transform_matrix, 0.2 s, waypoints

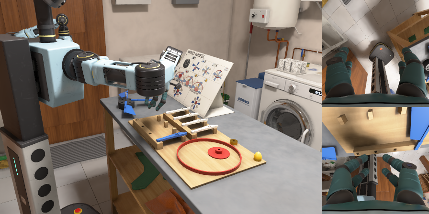R 303 -332 131, -36 19 -91, -48 -88 1, 30, tips 19 -23 131, 19 23 131, -19 23 131, -19 -23 131. L 349 401 216, 0 0 -100, 57 -82 0, 112, tips 19 66 131, 19 -66 131, -19 -66 131, -19 66 131. Base. Camera -475 -1073 553, 69 62 -37, 67 -75 0
right matrix: 0.799 -0.478 -0.364 0.303 -0.441 -0.878 0.185 -0.332 -0.409 0.013 -0.913 0.131; gripper: 0.030; thumb: 0.019 -0.023 0.131; index: 0.019 0.023 0.131; middle: -0.019 0.023 0.131; ring: -0.019 -0.023 0.131
left matrix: 0.820 0.572 -0.001 0.349 0.572 -0.820 0.000 0.401 -0.001 -0.001 -1.000 0.216; gripper: 0.112; thumb: 0.019 0.066 0.131; index: 0.019 -0.066 0.131; middle: -0.019 -0.066 0.131; ring: -0.019 0.066 0.131
base: 0.000 0.000 0.000

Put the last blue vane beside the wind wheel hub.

right matrix: 0.821 -0.407 -0.401 0.252 -0.378 -0.913 0.155 -0.411 -0.429 0.024 -0.903 0.130; middle: -0.019 0.022 0.131
left matrix: 0.820 0.572 -0.001 0.349 0.572 -0.820 0.002 0.401 0.000 -0.002 -1.000 0.216
